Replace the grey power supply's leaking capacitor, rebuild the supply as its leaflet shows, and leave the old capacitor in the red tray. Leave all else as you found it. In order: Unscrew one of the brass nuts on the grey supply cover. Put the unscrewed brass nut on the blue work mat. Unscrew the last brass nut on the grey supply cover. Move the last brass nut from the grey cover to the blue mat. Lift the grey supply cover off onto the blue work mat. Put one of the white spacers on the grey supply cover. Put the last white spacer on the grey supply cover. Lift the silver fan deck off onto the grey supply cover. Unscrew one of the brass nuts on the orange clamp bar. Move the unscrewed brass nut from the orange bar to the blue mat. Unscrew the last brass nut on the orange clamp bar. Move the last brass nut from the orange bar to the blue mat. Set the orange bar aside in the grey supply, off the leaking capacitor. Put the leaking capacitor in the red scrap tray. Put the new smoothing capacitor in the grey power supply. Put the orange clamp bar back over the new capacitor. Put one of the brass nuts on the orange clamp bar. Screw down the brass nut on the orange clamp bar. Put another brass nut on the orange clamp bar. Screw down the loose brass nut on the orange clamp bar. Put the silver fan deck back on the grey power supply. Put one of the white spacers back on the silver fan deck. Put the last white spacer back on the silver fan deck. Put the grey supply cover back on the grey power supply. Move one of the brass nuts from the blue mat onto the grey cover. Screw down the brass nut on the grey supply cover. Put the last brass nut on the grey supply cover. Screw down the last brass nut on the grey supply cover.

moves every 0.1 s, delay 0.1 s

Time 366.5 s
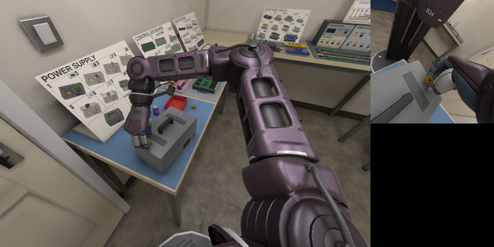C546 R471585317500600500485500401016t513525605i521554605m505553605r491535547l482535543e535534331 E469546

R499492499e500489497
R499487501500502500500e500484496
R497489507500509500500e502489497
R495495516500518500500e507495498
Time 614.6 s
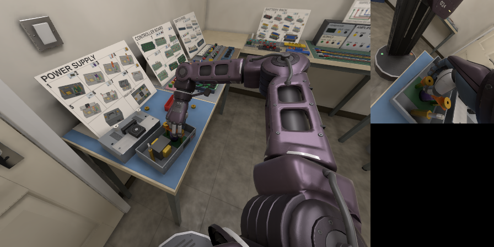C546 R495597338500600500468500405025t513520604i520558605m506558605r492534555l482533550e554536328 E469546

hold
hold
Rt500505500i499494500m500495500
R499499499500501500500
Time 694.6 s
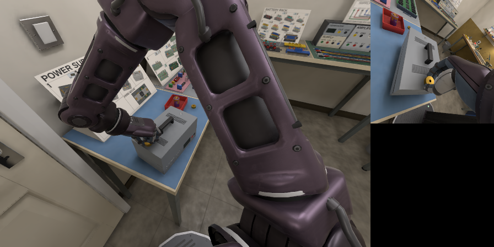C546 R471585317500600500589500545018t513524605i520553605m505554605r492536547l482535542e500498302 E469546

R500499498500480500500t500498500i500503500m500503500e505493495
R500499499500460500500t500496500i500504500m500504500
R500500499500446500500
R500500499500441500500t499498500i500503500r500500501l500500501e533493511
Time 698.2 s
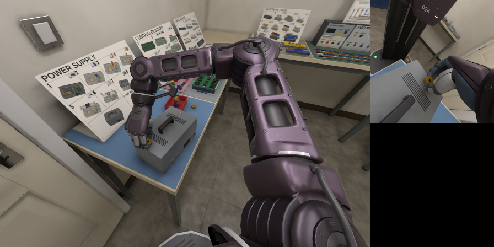C546 R471585317500600500467500406017t512524605i520553605m506554606r492534553l483533549e540531330 E469546

R500500499500550500500i499493498r500500498l501500498e537491491
R500500499500554500500t503515495r500500498
R499499499500555500500r500500498l500500498
R499499499500551501500
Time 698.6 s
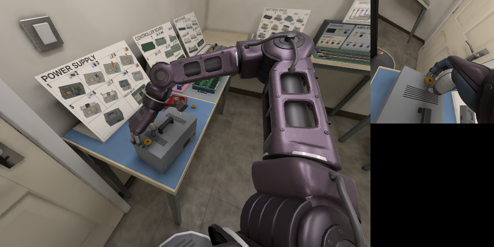C546 R471586317501600500419501442017t512525604i521553605m506554605r492534551l483533547e550528327 E469546

R499499499500546501500t503515496m499490497r500500498l500500498e505458479
R499500498500541500500
R499499498499535500500e484455478
R500500498499530500500r499501498l500501499e493481490
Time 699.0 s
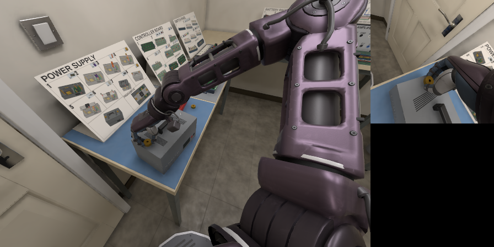C546 R471585317500600501400500499017t512524605i520553605m506553606r492534549l483533545e553512319 E469546

R500500498499528500500e502506503
R500500499500533499500e504521513
R499500499500543500500t505516495r500501499l500501499e495528519
R499500499500552500500
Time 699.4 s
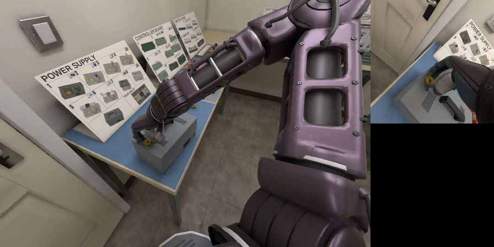C546 R471586317501600500412501547016t512524605i520553605m505554606r491535548l482534544e551513320 E469546

R499500499500557500500
R499500499500558500500e443479494
R498500498500558499500e434464479
R499499498501558499500e430457464
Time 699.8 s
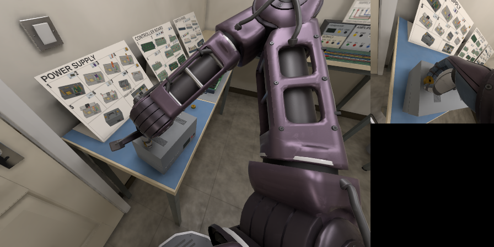C546 R471585317499600499469501595016t513524605i520553605m505553606r492535547l482534543e531506319 E469546

R499499499501558499500e436466462
R499500499501557499500e448484472
R499500499500558499500e455493477
R499500499499557499500e461498480
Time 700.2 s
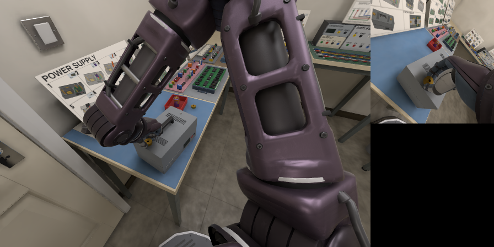C546 R471585318500600500544500590016t514524605i520553605m505553606r492535547l482534543e510497307 E469546

R499500499499558500500e465500482
R499500499499549500500
R498500498499530500500
R498500498499511499500
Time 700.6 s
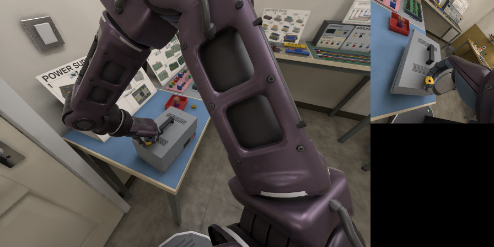C546 R471586318499600501589500546016t513524605i520553605m505553606r492535547l482534543e501498302 E469546

hold
hold
R499500499499498500500t503514496i499494498m499493497
R499500499499492500500t501506499i499498500m500497499
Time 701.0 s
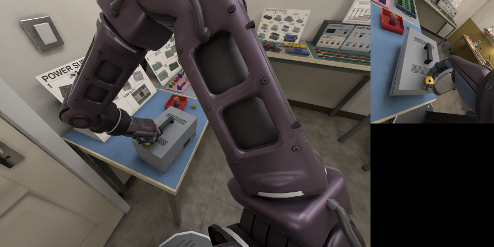C546 R471586317500600501589500546017t513524605i520553605m505553606r492535547l482534543e500498302 E469546

R499500498499474500500t500499500i500501500m500501500
R499500498499455500500t500497500i500503500m501503500e516488495
R499500498499443500500t500496500i500505500m500505500
R499500498499441500500i500504500e536498516
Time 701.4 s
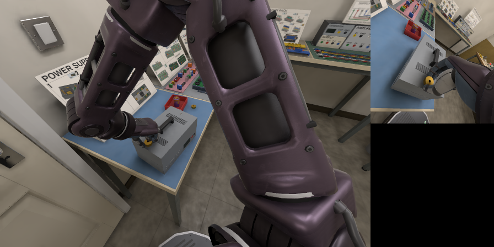C546 R471585317500600500563500578021t513521605i520555605m505555606r492535547l482534543e503495301 E469546

R499500498500441500500t500499500m500504500r500500501l500500501e548509530
R499500500500441500500r500500503l501498502e555515533
R499500500500440501500t500501500m500500499r500499503l500499504e562525534
R499499498500441501500r500499506e571540538
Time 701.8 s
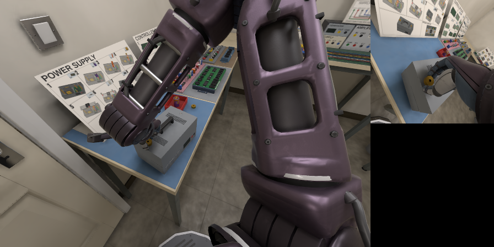C546 R471585317501600499487501599027t513519605i520558605m505559606r492535549l482533545e520497309 E469546

R500500499501442501500r500499504l500500502e575554535
R500500501501442501500r500499504l500500501e570556524
R500500501501445501500r500500502l500500501
R499499500500450500500l500500501
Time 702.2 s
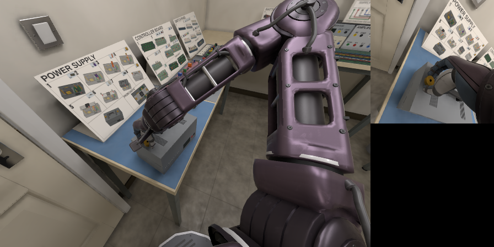C546 R471585317500600500419500559026t513520605i520558605m505558605r492534554l482533547e547515322 E469546

R499500499500453500500r500500501l500500501
R498499500500457501500l501500502
R499500501500458501500
R499500501501457500500
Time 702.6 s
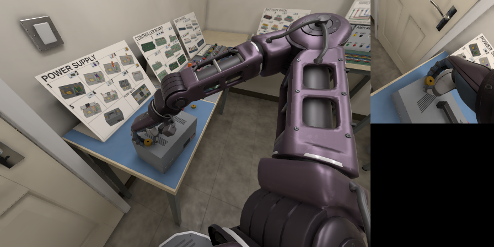C546 R471585317500600500400500494026t513520605i520558605m505558605r492534555l482533549e557522323 E469546

R499500500500452500500
R499500499500448500500e483525514
R499500498500444501500
R499499498500441501500
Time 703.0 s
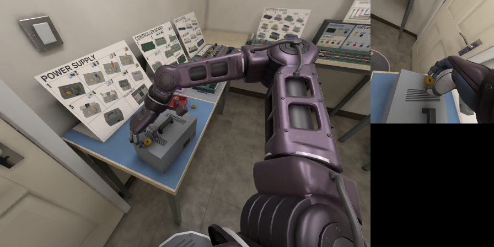C546 R471585317500600500427500432026t513520605i520558605m505558605r492534555l482533550e550533328 E469546

R499499498500440500500e456509510
R500500498500449500500e458497505
R500500498500469500500
hold
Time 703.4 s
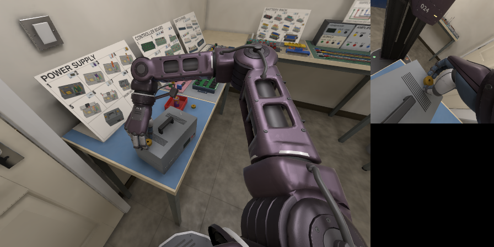C546 R471586317500600499484499401026t513520605i520558605m505558605r492534555l482533550e536534331 E469546

hold
R500499499
Rt500505500i500496500m500497500
Rt500506500i500494500m500495500
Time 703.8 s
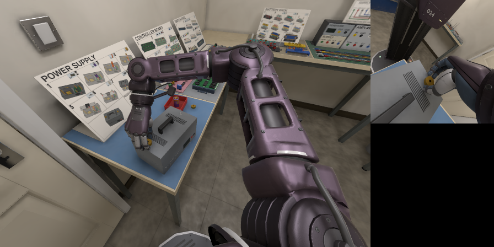C546 R471585317500600499485499401025t513521605i520558605m505558605r492534555l482533550e536534331 E469546

R499500499t500506500
R500500499500501500500t500501499i500494500m500495500
R500500499500502500500t500505499i499498500m500499500
Rt500510497i499495498m500497498r500500499l500500499
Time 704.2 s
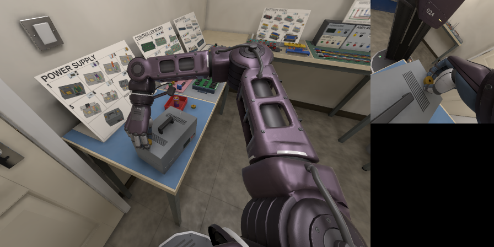C546 R471585317500600499484499401019t513522605i521553606m505554606r492534555l482533550e536534331 E469546

R499500499501502500500t501516495i498494497m500495497r500500497l500500498
R499500499501511500500t502518495i499492497m500493497e510495498
R499499499500523500500l500500498
R500499498500537500500t502516496r500500498l500500498
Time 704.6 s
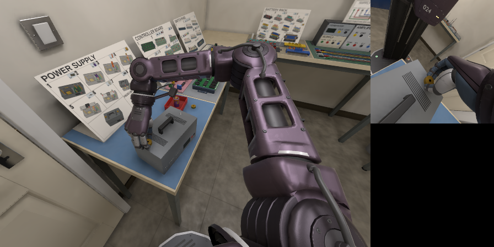C546 R471586317500600500469500405017t513525605i521554605m505554605r492534553l482533548e539533331 E469546

R500500498500548500500r500500498e538490491
R500500499500554500500i498492498r500500498l501500498
R499499499500556500500
R499499498500552500500t502515495r500500498l500501498e522471483
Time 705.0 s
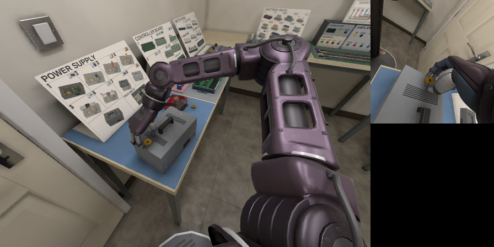C546 R471586317501600501416501446017t513525605i521554606m505554605r492533551l483533546e553528327 E469546

R499499498500546501500
R498500499500542501500e495452478
R499500499499537500500r500501498l500501499e489457480
R499499498499533500500e492477489
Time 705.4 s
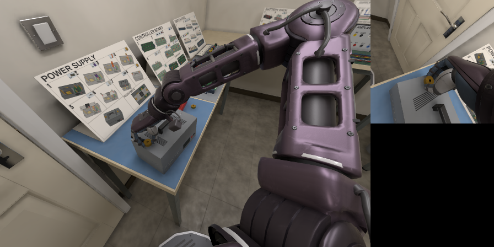C546 R471586317500600501400500501017t512524605i520553606m505554605r492534549l482534544e553511319 E469546

R499500498499532500500e500503502
R499500499500536500500e501521512
R499500500500546500500t504516495r499501499l500500499e491526518
R499499500500554500500
